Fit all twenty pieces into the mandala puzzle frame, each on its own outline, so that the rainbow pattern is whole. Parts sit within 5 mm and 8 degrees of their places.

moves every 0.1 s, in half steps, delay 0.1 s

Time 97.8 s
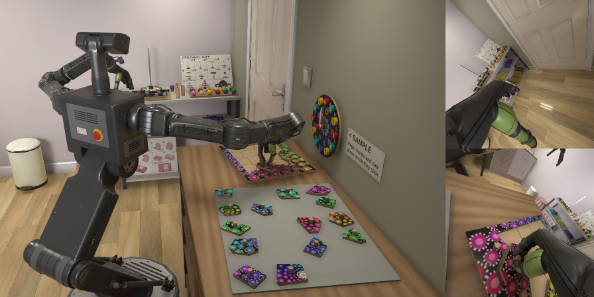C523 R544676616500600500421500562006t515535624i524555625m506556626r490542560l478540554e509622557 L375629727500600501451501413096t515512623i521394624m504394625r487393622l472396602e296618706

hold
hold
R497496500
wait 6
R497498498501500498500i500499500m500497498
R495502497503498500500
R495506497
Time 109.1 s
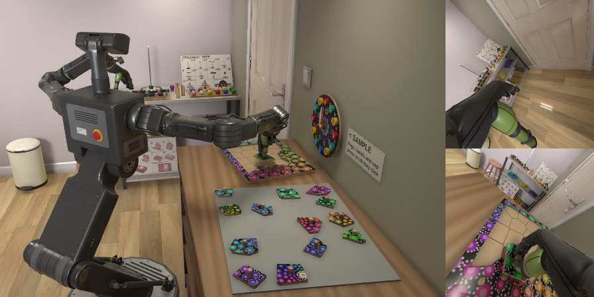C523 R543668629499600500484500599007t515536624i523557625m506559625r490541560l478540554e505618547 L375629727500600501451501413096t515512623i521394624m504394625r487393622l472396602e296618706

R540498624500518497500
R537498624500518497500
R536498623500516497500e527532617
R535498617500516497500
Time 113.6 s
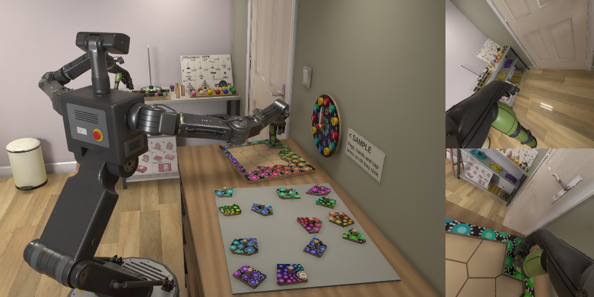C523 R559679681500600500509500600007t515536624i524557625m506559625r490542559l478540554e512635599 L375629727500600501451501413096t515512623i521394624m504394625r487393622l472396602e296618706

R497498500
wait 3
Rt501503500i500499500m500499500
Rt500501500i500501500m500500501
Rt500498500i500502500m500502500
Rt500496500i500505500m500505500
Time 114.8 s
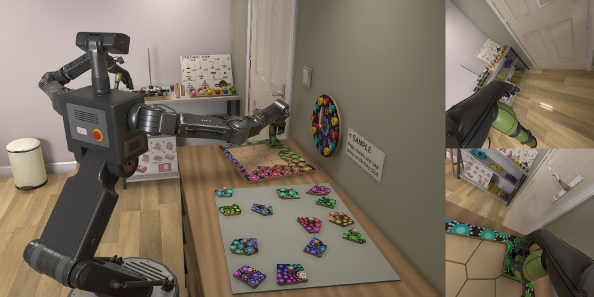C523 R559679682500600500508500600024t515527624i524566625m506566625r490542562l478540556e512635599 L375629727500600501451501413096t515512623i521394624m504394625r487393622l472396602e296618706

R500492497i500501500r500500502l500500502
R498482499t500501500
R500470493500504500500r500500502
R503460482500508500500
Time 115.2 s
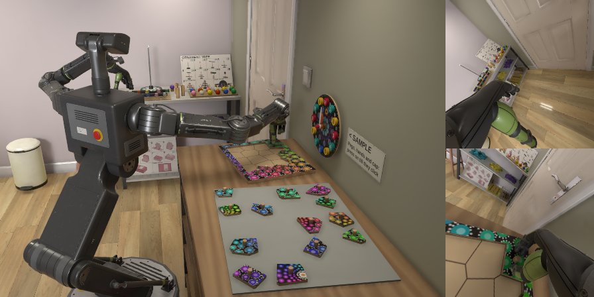C523 R559676681500600500510500600025t515527624i524566625m506566625r490542564l478540558e512634599 L375629727500600501451501413096t515512623i521394624m504394625r487393622l472396602e296618706

R507458463500514500500r500499501l501499501
R511464439500524500500r500499501e510480434
R518474412500534500500
R524482390500544500500r500499501l500499501
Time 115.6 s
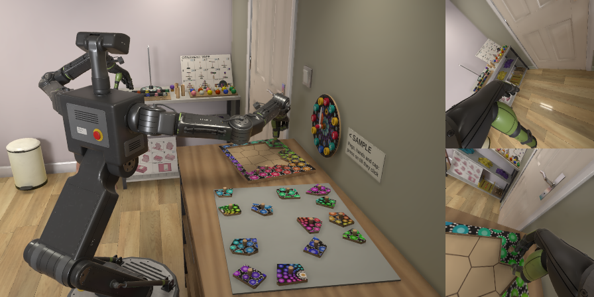C523 R562669669500600500526500596025t515527624i524567625m506566625r490541565l479539559e514630585 L375629727500600501451501413096t515512623i521394624m504394625r487393622l472396602e296618706

R527490375500548500500
R528496373500550500500
R527496375500552500500
R527496375500552500500
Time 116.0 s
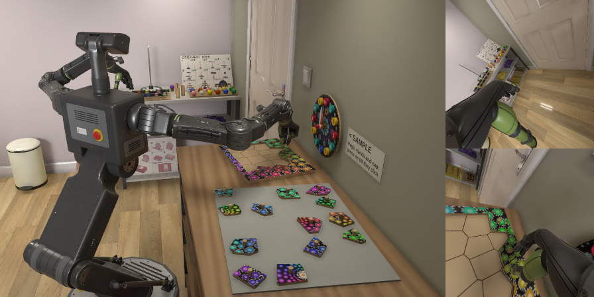C523 R568668642500600500560500580024t515527624i524567625m506566625r490540566l478539560e511625561 L375629727500600501451501413096t515512623i521394624m504394625r487393622l472396602e296618706

R527498375500550500500
R526498374500550500500
R526496374500550500500
R527496375500550500500
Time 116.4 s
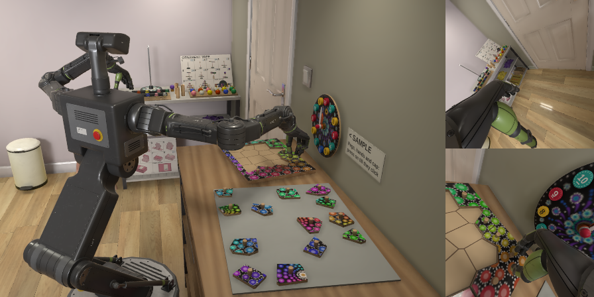C523 R575668615500600500585500553024t515527624i524567625m506566625r490540566l478539560e503617545 L375629727500600501451501413096t515512623i521394624m504394625r487393622l472396602e296618706

R526498374500552500500
R526496376498552499500e472480463
R527496375497550500500
R528496373500550500500
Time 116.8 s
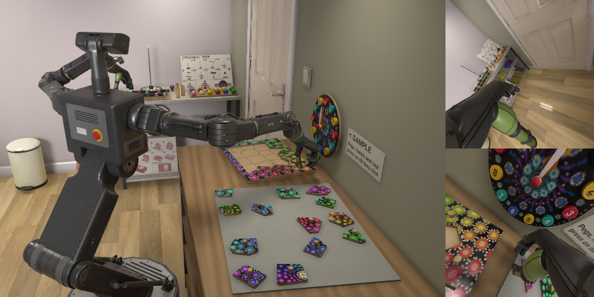C523 R581668588500600500599500517024t515527624i524567625m506566625r490540566l478539560e497612536 L375629727500600501451501413096t515512623i521394624m504394625r487393622l472396602e296618706

R527498375500550500500
R527496375498552499500
R526496376498552499500
R526496376498550499500
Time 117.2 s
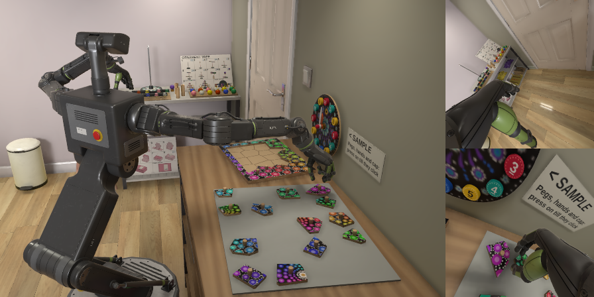C523 R587668564500600500599500483024t515527624i524567625m506566625r490540566l478539560e495610534 L375629727500600501451501413096t515512623i521394624m504394625r487393622l472396602e296618706

R526496376498550499500
R525498385500546500500
R522498400500540500500
R518500419497534500500
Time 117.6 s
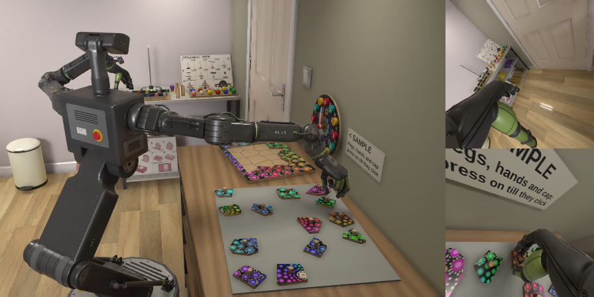C523 R593668538500600501587500450024t515527624i524567625m506566625r490540566l478539560e496610535 L375629727500600501451501413096t515512623i521394624m504394625r487393622l472396602e296618706

R512502442497526500500
R507504466498516499500
R504504481498508499500
R500506493
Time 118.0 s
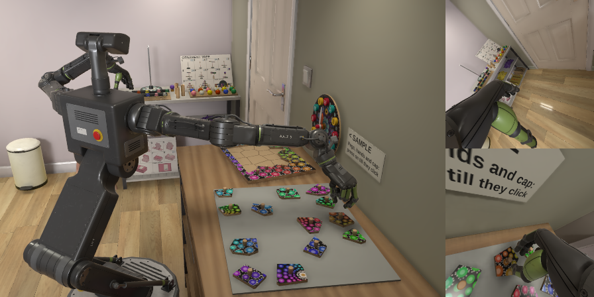C523 R596670526500600500577500436024t515527624i524567625m506566625r490540566l478539560e500614540 L375629727500600501451501413096t515512623i521394624m504394625r487393622l472396602e296618706

R500504500
R499500502
hold
hold
hold
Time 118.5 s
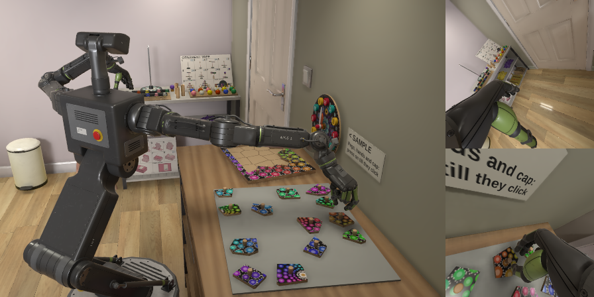C523 R596671526500600500577500436024t515527624i524567625m506566625r490540566l478539560e500614540 L375629727500600501451501413096t515512623i521394624m504394625r487393622l472396602e296618706

hold
R498498503
hold
R499496502
R499496502
hold
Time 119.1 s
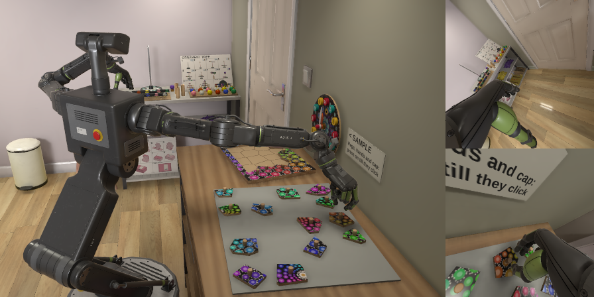C523 R596671526500600500577500436024t515527624i524567625m506566625r490540566l478539560e500614540 L375629727500600501451501413096t515512623i521394624m504394625r487393622l472396602e296618706

hold
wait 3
R499508502
R500522503
R500532503
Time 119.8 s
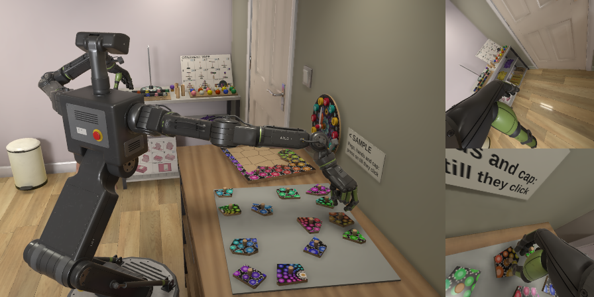C523 R596672526500600500577500436024t515527624i524567625m506566625r490540566l478539560e500614541 L375629727500600501451501413096t515512623i521394624m504394625r487393622l472396602e296618706

R500536503
R499532502
R497522500
R497508500
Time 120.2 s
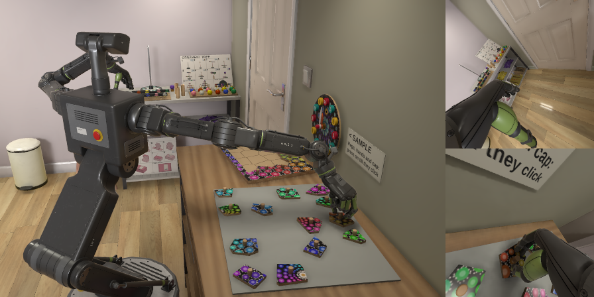C523 R596680527500600500577500436024t515527624i524567625m506566625r490540566l478539560e502616542 L375629727500600501451501413096t515512623i521394624m504394625r487393622l472396602e296618706

R499500502
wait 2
Rt500506500i500495500m500495500
Rt500502500i500498500m500500501
Rt501506499i500498500m500498500r500500498l501501498
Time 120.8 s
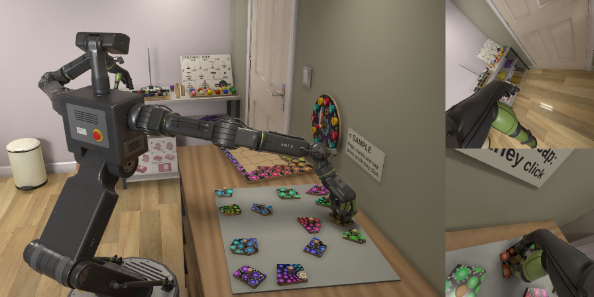C523 R597681527500600500577500436022t515528624i524566625m506565625r490540566l478539560e502617543 L375629727500600501451501413096t515512623i521394624m504394625r487393622l472396602e296618706

Rt500504500i500496500m500495500r499500500l501500500
Rm500495500r500500501
Rt500503500i500496500m500495500r500500501l500500501
Rt500502500i500497500m500498500
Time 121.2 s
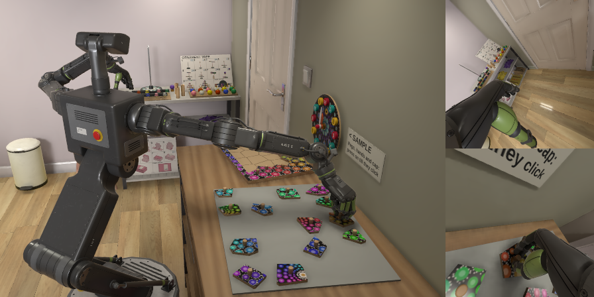C523 R597681527500600500577500436011t515534624i524560625m506560625r490540566l479539559e502617543 L375629727500600501451501413096t515512623i521394624m504394625r487393622l472396602e296618706

Rt500504499m500498499r500500499l500501499
R497496500t500504499m500498499r500500497l500500498
R497486500i500499499l501500497
R499472502i500498499r500500497
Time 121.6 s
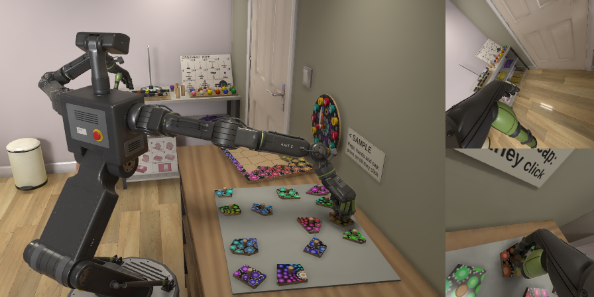C523 R596681527500600500577500436008t515536624i524558625m506559625r490540564l479539558e502617543 L375629727500600501451501413096t515512623i521394624m504394625r487393622l472396602e296618706

R496458509500494500500l500501498
R491452516500488500500r500501498
R486456530500476500500i499499500m500498499l500501499
R482466546500464500500
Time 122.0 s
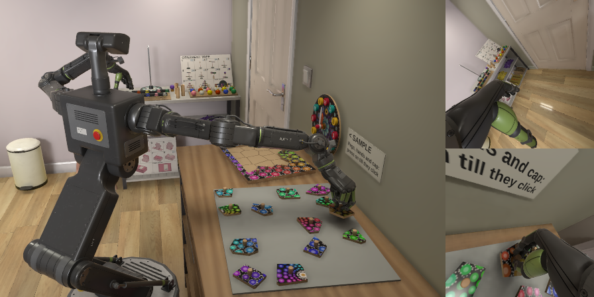C523 R595671530500600500582500443007t515536624i524558625m506558625r490541561l478540556e499613538 L375629727500600501451501413096t515512623i521394624m504394625r487393622l472396602e296618706

R478476565503450500500
R474486575502440501500e470492466
R472492581500436500500t500504499r500500499l500500499e474498472
R471496582500436500500
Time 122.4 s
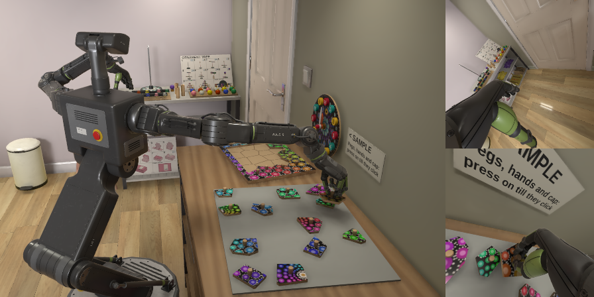C523 R590668545500600500598500482007t515536624i523558625m506558625r490541561l479540555e492610531 L375629727500600501451501413096t515512623i521394624m504394625r487393622l472396602e296618706

R471498582502436501500r500501498
R471500582502434501500i500498499m500497499
R472498581502436501500l500500499
R471498582502436501500t500504499
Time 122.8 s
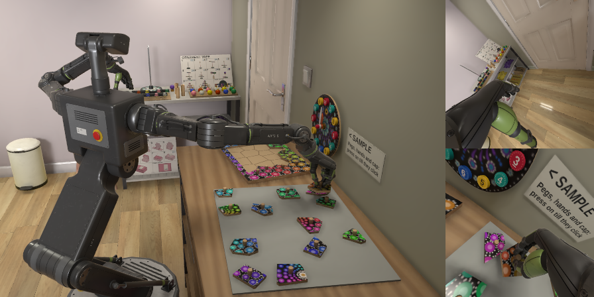C523 R584668563500600500596500529007t515536624i523558625m507558625r490542559l478540554e490611529 L375629727500600501451501413096t515512623i521394624m504394625r487393622l472396602e296618706

R473498584500434500500
R474498582500436500500
R471498582500434500500
R472498581500436500500
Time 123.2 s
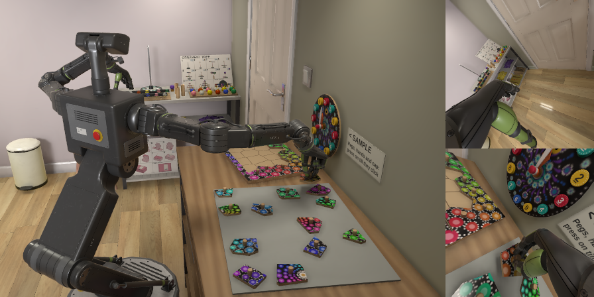C523 R578668580500600500571500570007t515536624i524558625m507558625r490542559l478540554e494615532 L375629727500600501451501413096t515512623i521394624m504394625r487393622l472396602e296618706

R471498582502436501500
R471498582502436501500
R471498582500434500500
R472496581500434500500
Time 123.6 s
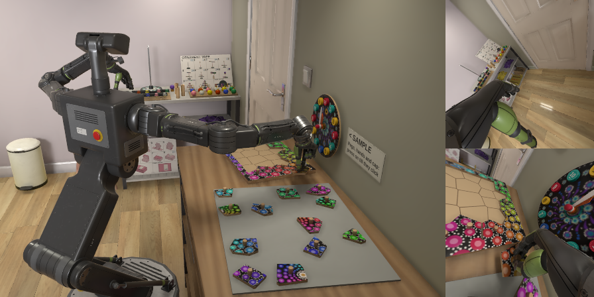C523 R573668595500600500536500593007t515536624i524558625m507558625r490542559l478540554e499618538 L375629727500600501451501413096t515512623i521394624m504394625r487393622l472396602e296618706

R472496581500436500500
R471498580500436500500
R471498580500436500500
R472496581500436500500
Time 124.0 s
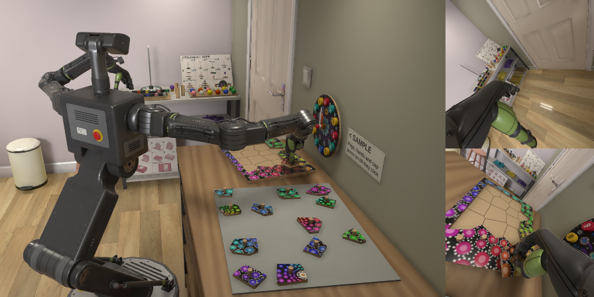C523 R566668615500600500483500599007t515536624i524558625m507558625r490542559l478540554e509621556 L375629727500600501451501413096t515512623i521394624m504394625r487393622l472396602e296618706

R472498578500438500500
R474500572500444500500e523502592
R477502560500452500500e516496585
R482506546500462500500
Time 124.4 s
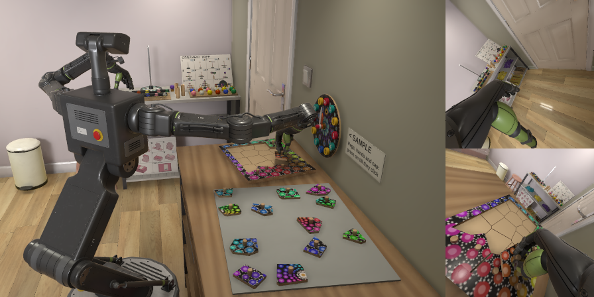C523 R561669630500600500444500583007t515536624i524558625m507558625r490542559l478540554e514622576 L376629727500600501451501413096t515512623i521394624m504394625r487393622l472396602e296618706

R486514530500474500500
R491520516500486500500
R495524507500494500500
R497522500
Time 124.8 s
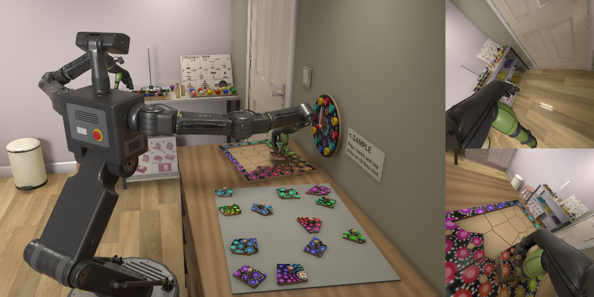C523 R559673635500600500434500575007t515536624i524558625m507558625r490542559l478540554e515623583 L375629727500600501451501413096t515512623i521394624m504394625r487393622l472396602e296618706

R498514499
hold
hold
hold
hold
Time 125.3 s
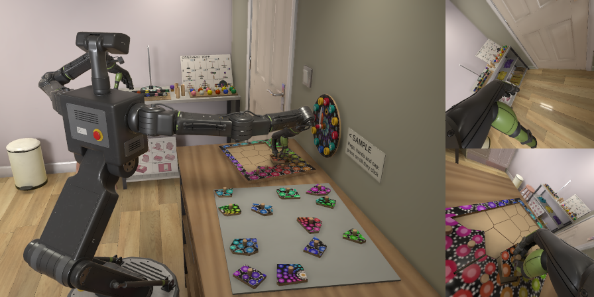C523 R560676635500600500434500575007t515536624i524558625m507558625r490542559l478540554e514625584 L375629727500600501451501413096t515512623i521394624m504394625r487393622l472396602e296618706

hold
hold
hold
hold
R497496498
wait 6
R496500499500494500500
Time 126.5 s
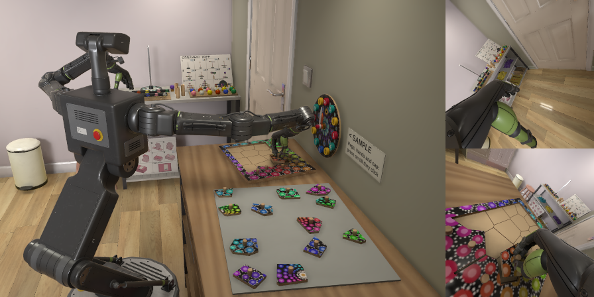C523 R559675635500600500434500575007t515536624i524558625m507558625r490542559l478540554e514625583 L375629727500600501451501413096t515512623i521394624m504394625r487393622l472396602e296618706

R496502499500490500500
R497506500500492500500
R498508499
R498508499
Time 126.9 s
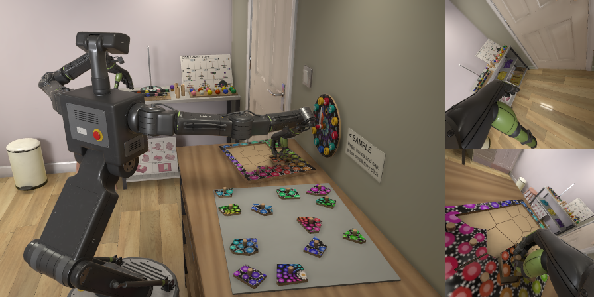C523 R559677635499600500430500571007t515536624i524558625m507558625r490542559l478540554e514625586 L375629727500600501451501413096t515512623i521394624m504394625r487393622l472396602e296618706

R498508499
R502506497
R506502495
R507498493
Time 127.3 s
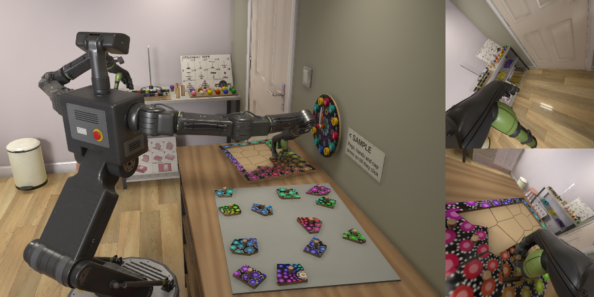C523 R560679634499600500430500571007t515536624i524558625m507558625r490542559l478540554e514626588 L375629727500600501451501413096t515512623i521394624m504394625r487393622l472396602e296618706

R507496493
R505498496
R502500497
hold
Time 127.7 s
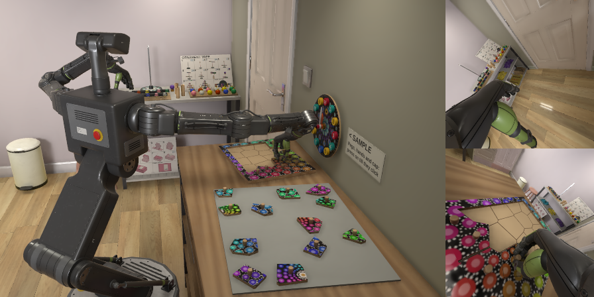C523 R562679634499600500430500571007t515536624i524558625m507558625r490542559l478540554e514626591 L375629727500600501451501413096t515512623i521394624m504394625r487393622l472396602e296618706

R500498497
R498498499
hold
hold
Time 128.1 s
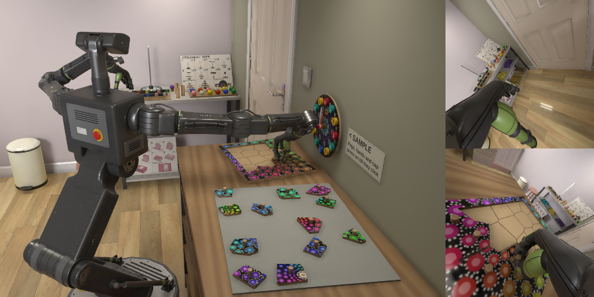C523 R562679634500600500430500571007t515536624i524558625m507558625r490542559l478540554e514626592 L375629727500600501451501413096t515512623i521394624m504394625r487393622l472396602e296618706

Ri500499500m500499500
Rt500501500i500499500
Rt500499500i500501500m500501500
Rt500497500i500503500m500503500
Rt500495500i500506500m500505500
Rt500492500i500508500m500508500r500499503l500499502
Ri500505500m500506500r500499505l501498503
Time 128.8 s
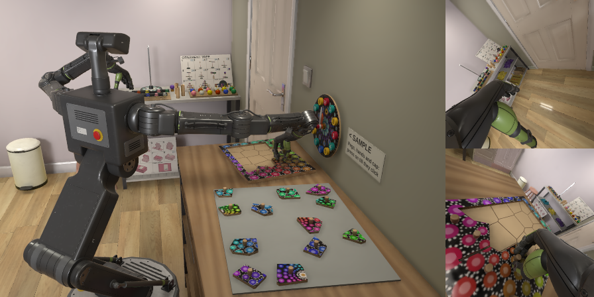C523 R562680634500600500430500571015t515532624i524562625m507562625r490542559l478540554e514626592 L375629727500600501451501413096t515512623i521394624m504394625r487393622l472396602e296618706

Rl501498503
R497496498r500499503l501499502
R497482498r500500502l500500502
R497466498
